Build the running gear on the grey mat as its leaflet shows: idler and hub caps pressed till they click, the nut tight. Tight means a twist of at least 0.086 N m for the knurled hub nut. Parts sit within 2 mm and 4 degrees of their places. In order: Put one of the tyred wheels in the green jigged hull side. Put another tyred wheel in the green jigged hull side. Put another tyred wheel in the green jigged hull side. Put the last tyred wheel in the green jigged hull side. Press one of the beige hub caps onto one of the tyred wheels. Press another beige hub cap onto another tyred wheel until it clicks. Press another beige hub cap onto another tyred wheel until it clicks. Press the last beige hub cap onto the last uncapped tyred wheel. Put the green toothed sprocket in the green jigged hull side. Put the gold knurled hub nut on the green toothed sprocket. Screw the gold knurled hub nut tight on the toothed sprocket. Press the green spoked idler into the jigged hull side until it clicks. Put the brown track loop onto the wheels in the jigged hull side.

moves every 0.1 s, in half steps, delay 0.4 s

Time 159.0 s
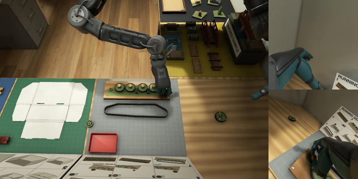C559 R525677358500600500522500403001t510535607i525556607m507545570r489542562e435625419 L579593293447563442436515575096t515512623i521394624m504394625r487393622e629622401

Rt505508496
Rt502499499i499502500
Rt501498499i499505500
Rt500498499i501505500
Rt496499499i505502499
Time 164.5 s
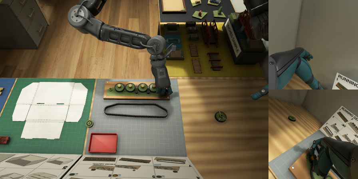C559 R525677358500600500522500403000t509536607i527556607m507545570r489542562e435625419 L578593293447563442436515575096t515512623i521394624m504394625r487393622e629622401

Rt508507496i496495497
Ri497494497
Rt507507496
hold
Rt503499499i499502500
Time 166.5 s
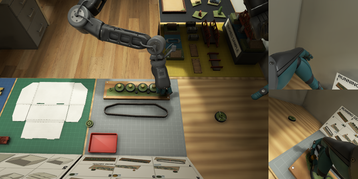C559 R525677358500600500522500403000t509536607i527556607m507545570r489542562e435625419 L579593293447563442436515575096t515512623i521394624m504394625r487393622e629622401

Rt507507496i496495497
Rt507507496
hold
Rt502499499i499501500
Rt502498499i499504500
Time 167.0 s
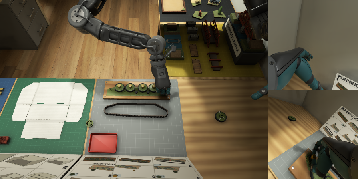C559 R525677358500600500522500403003t514534607i521559607m507545570r489542562e435625419 L578593293447563442436515575096t515512623i521394624m504394625r487393622e629622401

Rt501498499i499505500
Rt499499499i502503499
Rt493500500i506500500
Rt490501500i510497500
Rt489502500i509496500
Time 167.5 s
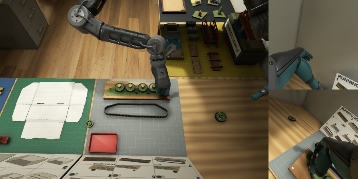C559 R525677358500600500522500403007t519531606i518562608m507545570r489542562e435625419 L579593293447563442436515575096t515512623i521394624m504394625r487393622e629622401

Rt494504500i504495500
Rt500506499i499493498
Rt505509498i495491497
Rt506509497i495492497
Rt507506498i496494498
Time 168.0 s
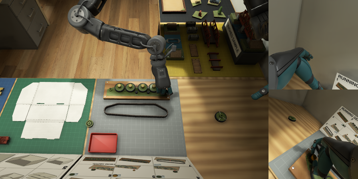C559 R525677358500600500522500403006t507532606i529561607m507545570r489542562e435625419 L579593293447563442436515575096t515512623i521394624m504394625r487393622e629622401

hold
Rt507505497i496495497
Rt507506496
Rt507506496i495495496
Rt508507496i496495496
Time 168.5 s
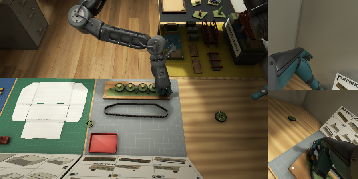C559 R525677358500600500522500403000t510536607i526556607m507545570r489542562e435625419 L579593293447563442436515575096t515512623i521394624m504394625r487393622e629622401

hold
Rt506508496i498493497
Ri499493497
R502500500t502499499i498502500
Rt502498499i500505500
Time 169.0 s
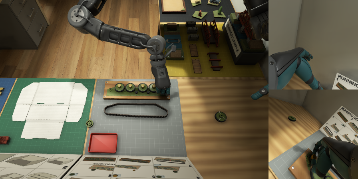C559 R525677358500600500522500403003t515534607i521559608m507545570r489542562e435625419 L578593293447563442436515575096t515512623i521394624m504394625r487393622e629622401

Rt500498499
Rt496499499i505502499
Rt491501500i509499500
Rt489502500i510496500
Rt492503500i506496500
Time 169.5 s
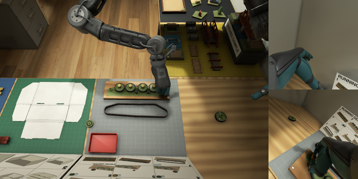C559 R525677358500600500522500403008t519531606i518563608m507545570r489542562e435625419 L579593293447563442436515575096t515512623i521394624m504394625r487393622e629622401

Rt498505499i501494499
Rt503508498i496492497
Rt506509498i495491497
Rt507507499
Rt506506498
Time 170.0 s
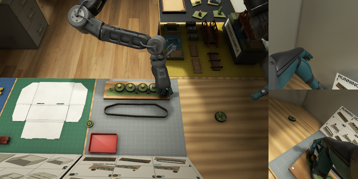C559 R525677358500600500522500403005t507533606i529560607m507545570r489542562e436625419 L579593293447563442436515575096t515512623i521394624m504394625r487393622e629622401

Rt507506497i496495497
Ri495496496
Rt507506496i494496496
Rt508506496i495495497
Rt508507496
Ri498494497
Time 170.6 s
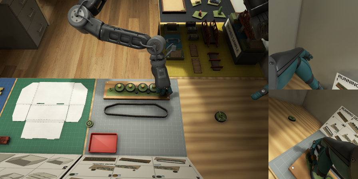C559 R525677358500600500522500403000t510535607i527556607m507545570r489542562e435625419 L578593293447563442436515575096t515512623i521394624m504394625r487393622e629622401

Rt505508496
Rt502500499i499501500
Rt502498499i500504500
Rt501498499i499504500
Rt498499499i503503500
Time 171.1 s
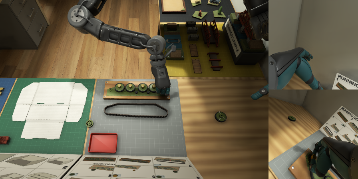C559 R525677358500600500522500403004t517533607i519559608m507545570r489542562e435625419 L578593293447563442436515575096t515512623i521394624m504394625r487393622e629622401

Rt493500500i507500500
Rt489502500i510497500
Rt490502500i508496500
Rt495504499i503495499
Rt502507499i498493498
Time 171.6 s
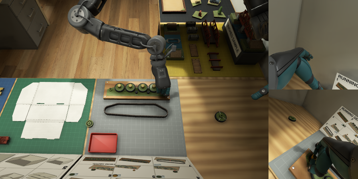C559 R525677358500600500523500403009t518531606i518564608m507545570r489542562e435625419 L579593293447563442436515575096t515512623i521394624m504394625r487393622e629622401

Rt506509498i495491497
Rt507507498
hold
Rt506506497i496495497
Rt506506497
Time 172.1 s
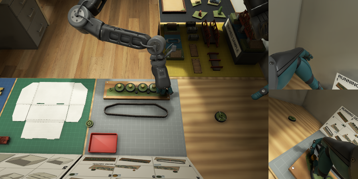C559 R525677358500600500522500403002t507535606i528558607m507545570r489542562e436625419 L579593293447563442436515575096t515512623i521394624m504394625r487393622e629622401

Rt507506496i495495496
Rt508506496
Ri496495497
Rt507507496i497494497
hold
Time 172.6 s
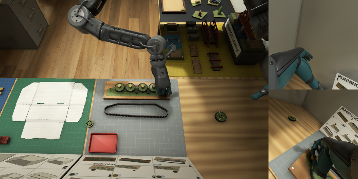C559 R525677358500600500522500403001t511535607i525557607m507545570r489542562e435625419 L579593293447563442436515575096t515512623i521394624m504394625r487393622e629622401

Rt503499499i499500500
Rt502499499i500503500
Rt502498499i500505500
Rt499499499i501503499
Rt494499499i505501499
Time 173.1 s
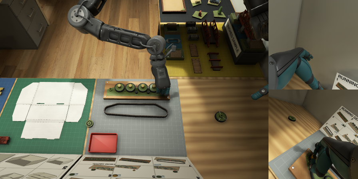C559 R525677358500600500522500403004t518533607i518559608m507545570r489542562e435625419 L578593293447563442436515575096t515512623i521394624m504394625r487393622e629622401

Rt490501500i509498500
Rt489502500i510496500
Rt493504500i505496500
Rt499506499i500494499
Rt505508499i496492498
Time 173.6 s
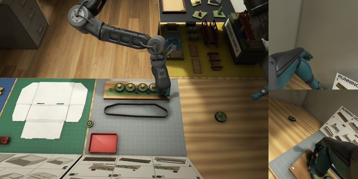C559 R525677358500600500523500403009t517531606i520564607m507545570r489542562e436625419 L579593293447563442436515575096t515512623i521394624m504394625r487393622e629622401

Rt506509498i495491497
Rt507506498i496494497
Ri496495497
Rt507505497i496495497
Ri496495497
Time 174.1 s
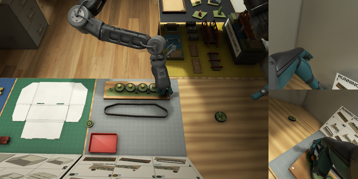C559 R525677358500600500522500403000t508535606i528556607m507545570r489542562e435625419 L579593293447563442436515575096t515512623i521394624m504394625r487393622e629622401

Rt507506496i495495497
Rt508507496
Ri496494497
Rt506508496
hold
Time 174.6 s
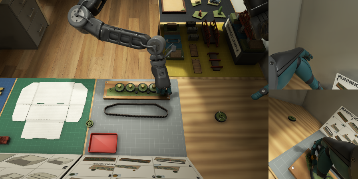C559 R525677358500600500522500403002t511534607i525557607m507545570r489542562e435625419 L579593293447563442436515575096t515512623i521394624m504394625r487393622e629622401

Rt502499499i500502500
Rt502498498i499505499
Ri500505499
Rt497499499i504502499
Rt491500500i508499500
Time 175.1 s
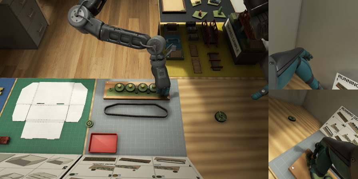C559 R525677358500600500522500403004t518533607i518559608m507545570r489542562e435625419 L579593293447563442436515575096t515512623i521394624m504394625r487393622e629622401

Rt488502500i510496500
Rt491503500i507496500
Rt497505500i502495500
Rt503507499i497493498
Rt506509498i495491497
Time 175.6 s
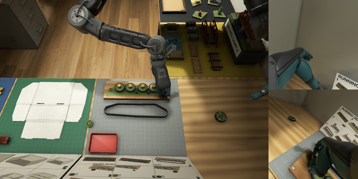C559 R525677358500600500522500403009t515531606i522564607m507545570r489542562e436625419 L579593293447563442436515575096t515512623i521394624m504394625r487393622e629622401

Rt507507498
hold
Rt507506497i496495497
Ri495495497
Rt507506496i495495497
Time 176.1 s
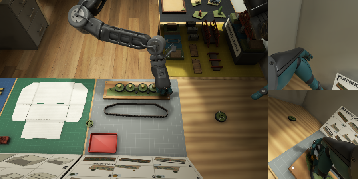C559 R525677358500600500522500403000t508536606i527557607m507545570r489542562e435625419 L579593293447563442436515575096t515512623i521394624m504394625r487393622e629622401

Rt507507495i495494496
Rt507507495
Rt506507496i497494497
Rt506508496
Rt503499499i499501500
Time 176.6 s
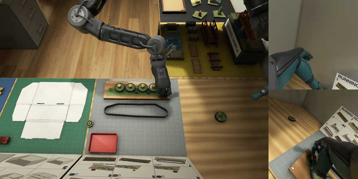C559 R525677358500600500522500403003t512534607i524558608m507545570r489542562e435625419 L579593293447563442436515575096t515512623i521394624m504394625r487393622e629622401

Rt502498499i500503500
Rt501498499i499504500
Rt498499499i501503499
Rt493500500i506501500
Rt489501500i510498500
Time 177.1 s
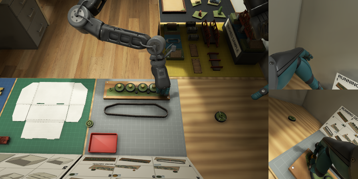C559 R525677358500600500522500403005t518532607i518560608m507545570r489542562e435625419 L578593293447563442436515575096t515512623i521394624m504394625r487393622e629622401

Rt489502500i509496500
Rt494504500i504495500
Rt501506499i499493498
Rt506509498i496491497
Rt506509498i495492497
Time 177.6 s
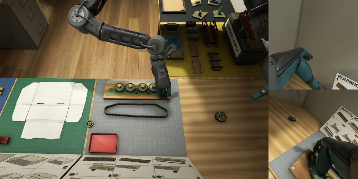C559 R525677358500600500522500403008t512531606i524563608m507545570r489542562e436625419 L579593293447563442436515575096t515512623i521394624m504394625r487393622e629622401

Rt507506498i496494498
Ri496495497
R500502500t507506496i496495496
Rt507507496i495495496
Rt507507496
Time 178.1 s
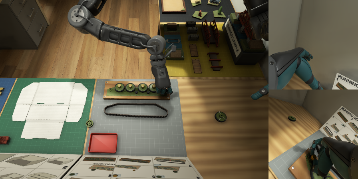C559 R525677358500600500522500403000t508536607i527556607m507545570r489542562e435625419 L579593293447563442436515575096t515512623i521394624m504394625r487393622e629622401

Rt507507496i496494497
Rt507507496
Ri498493497
Rt505508496i499493497
Rt502499499i498502500
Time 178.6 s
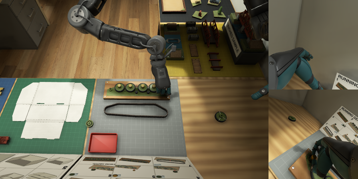C559 R525677358500600500522500403003t513534607i523559607m507545570r489542562e435625419 L579593293447563442436515575096t515512623i521394624m504394625r487393622e629622401

Rt502498499i499505500
Rt500498499i500504500
Rt496499499i505502499
Rt491501500i509499500
Rt489502500i510496500
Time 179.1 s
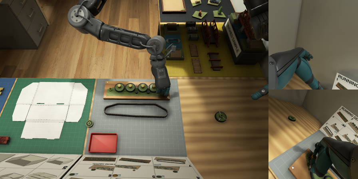C559 R525677358500600500522500403005t518532607i518560608m507545570r489542562e435625419 L578593293447563442436515575096t515512623i521394624m504394625r487393622e629622401

Rt492503500i506496500
Rt498505500i501494499
Rt503508499i496492498
Rt506509498i495491497
Rt507507498
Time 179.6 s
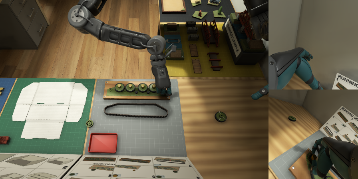C559 R525677358500600500522500403007t510531606i527562608m507545570r489542562e436625419 L579593293447563442436515575096t515512623i521394624m504394625r487393622e629622401

Ri496495497
Rt506506497
Rt507506496
Rt507506496i496495497
Rt508506496
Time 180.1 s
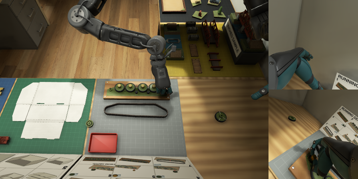C559 R525677358500600500522500403000t509536607i527556607m507545570r489542562e435625419 L579593293447563442436515575096t515512623i521394624m504394625r487393622e629622401

Ri496495497
Rt506507495i497494496
hold
Rt502499499i499501499
Rt501498499i500504500
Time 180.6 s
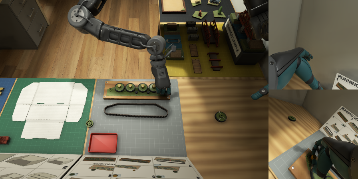C559 R525677358500600500522500403003t513534607i523558608m507545570r489542562e435625419 L578593293447563442436515575096t515512623i521394624m504394625r487393622e629622401

Rt501497499i501504500
Rt498499499i503503500
Rt493500500i506500500
Rt490502500i509497500
Rt491503500i507496500
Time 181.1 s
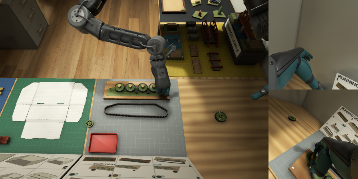C559 R525677358500600500522500403006t517532607i519562607m507545570r489542562e435625419 L579593293447563442436515575096t515512623i521394624m504394625r487393622e629622401

Rt497504500i503495500
Rt502507499i498493498
Rt506509498i495491497
Rt507507498i495493497
hold
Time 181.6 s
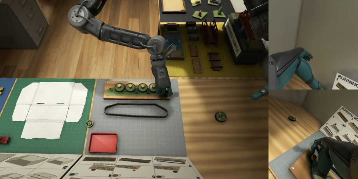C559 R525677358500600500522500403006t508532606i528561608m507545570r489542562e436625419 L579593293447563442436515575096t515512623i521394624m504394625r487393622e629622401

hold
hold
Rt505506497i497495497
hold
hold
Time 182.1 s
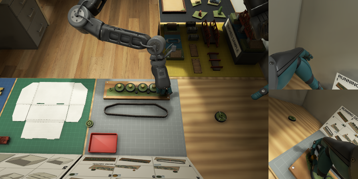C559 R525677358500600500522500403000t510535607i526556607m507545570r489542562e435625419 L579593293447563442436515575096t515512623i521394624m504394625r487393622e629622401

Rt505507497
hold
Rt504508496
Rt501504497i499498498
Rt499500499i502503500
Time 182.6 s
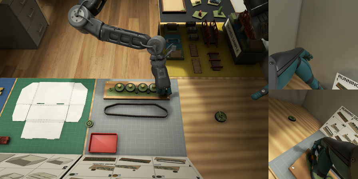C559 R525677358500600500522500403001t511535607i525557607m507545570r489542562e435625419 L579593293447563442436515575096t515512623i521394624m504394625r487393622e629622401

Rt498498499i502505500
Rt501497499i501504500
Rt504497500i497504500
Rt507498500i494503500
Rt507499500i493502500
Rt499500500i501500500
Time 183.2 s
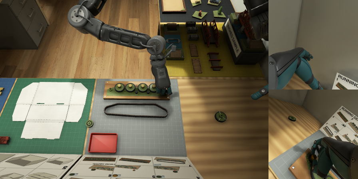C559 R525677358500600500522500403004t509534606i526560607m507545570r489542562e435625419 L578593293447563442436515575096t515512623i521394624m504394625r487393622e629622401

Rt501499500i498501500m500499503r500499502
Rt501498500m500499504r501498504
Rt503501500i496498500m500499504
Rt501505500i498496500
Ri500496500
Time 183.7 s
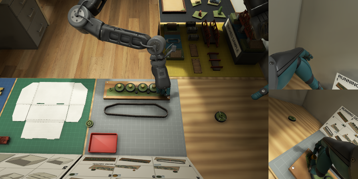C559 R525677358500600500522500403009t516530606i521564607m507545570r489542562e436625419 L579593293447563442436515575096t515512623i521394624m504394625r487393622e629622401

Rt500499500i500496500
Rt501499500i500499500
Rt501502499i500498499m500500499r500500499
Rt501506498i501496498m500500497r500500497
Rt500506497i501495497
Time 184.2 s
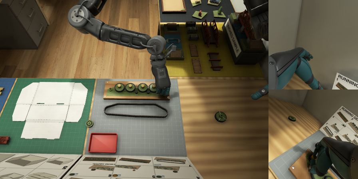C559 R525677358500600500522500403006t517532606i518562608m507544574r490540566e436625419 L579593293447563442436515575096t515512623i521394624m504394625r487393622e629622401

Rt500506497i501494497m500500497r500500497
Ri501494498m500500497r500500497
Rt500506498m500500497
Rm500500497r500500497
Rm500500497
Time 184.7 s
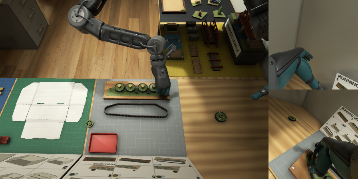C559 R525677358500600500522500403005t518532606i518560607m507544572r490540563e436625419 L579593293447563442436515575096t515512623i521394624m504394625r487393622e629622401

Rm500500497r500501497
hold
Rm500500497
Rm500501498r500501499
hold
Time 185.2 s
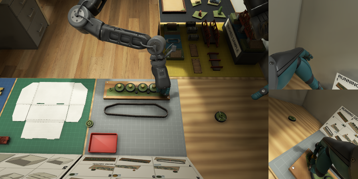C559 R525677358500600500522500403004t518533606i518560608m507544567r490540559e436625419 L579593293447563442436515575096t515512623i521394624m504394625r487393622e629622401

hold
Rm500501499r499501499
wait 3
Ri501495498m500500501r500500501
Rt500500499i500503500m500500502r500499502
Rt500498500i501505500m500500503
Rt497498500i503504500r500499502
Rt492499500i507500500m500500502r500500502
Rt489501500i509497500m500499502r500500502
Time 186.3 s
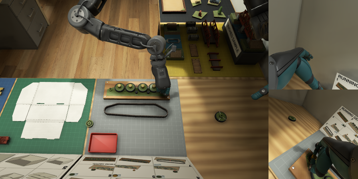C559 R525677358500600500522500403005t518533606i518560608m507545563r489543556e436625419 L579593293447563442436515575096t515512623i521394624m504394625r487393622e629622401

Rt491502500i508496500
Rt497504500i503495500r500500501
Rt503507499i497493498m500500501r500500501
Rt506510498i494491497
Rt507507498r500500501
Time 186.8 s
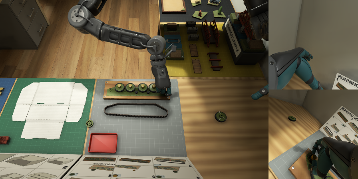C559 R525677358500600500522500403008t510531606i526563608m507545567r489542559e436625419 L579593293447563442436515575096t515512623i521394624m504394625r487393622e629622401

Rm500500501
Rt506505497i497495497
Rt506505497i496495497
Rt507506497
Rt508506497i496495497
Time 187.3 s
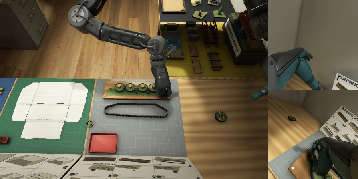C559 R525677358500600500522500403000t509536607i526557607m507545568r489542560e435625419 L579593293447563442436515575096t515512623i521394624m504394625r487393622e629622401

Rt508507496
Rt507507496i497494497r500500501
Rt506508496
Rt503499499i498501500
Rt502498499i499504500m500500501
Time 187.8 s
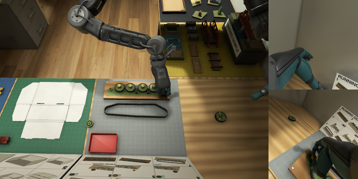C559 R525677358500600500522500403002t513534607i522558608m507545569r489542561e435625419 L578593293447563442436515575096t515512623i521394624m504394625r487393622e629622401

Rt502498499i500505500
Rt499499499i501503499
Rt494500500i506501500
Rt489501500i509498500
Rt489502500i510496500
